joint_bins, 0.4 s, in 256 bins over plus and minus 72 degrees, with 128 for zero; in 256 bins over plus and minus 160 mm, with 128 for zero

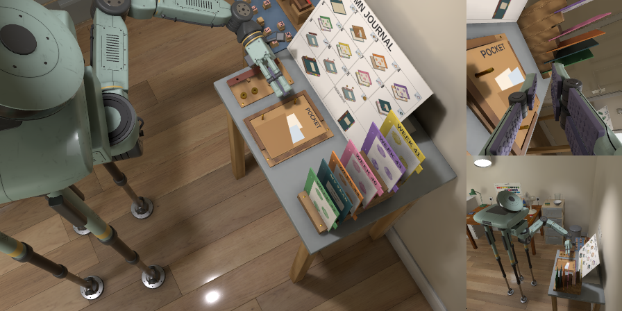R joints -88 98 112 99 -4 62 44, 674 114 886, 29 -94 -19, -34 -29 90, 18. Torso joints 619. Base. Camera 425 -567 2198, 5 37 -93, 98 -22 -3

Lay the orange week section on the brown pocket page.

130 114 113 143 139 108 161 38 127 128 128 128
